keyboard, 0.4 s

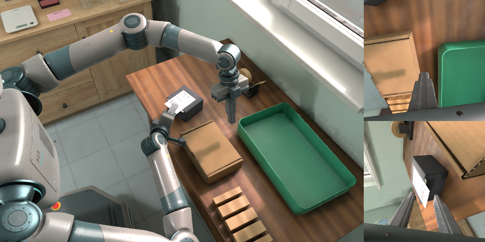R -40 942 757, 21 41 89, -34 88 -33, 44. L 187 890 675, 15 95 -27, 88 0 47, 0. Camera 1035, 0 80 60, 100 0 0

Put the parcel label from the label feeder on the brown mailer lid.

R> d4 f5 w18
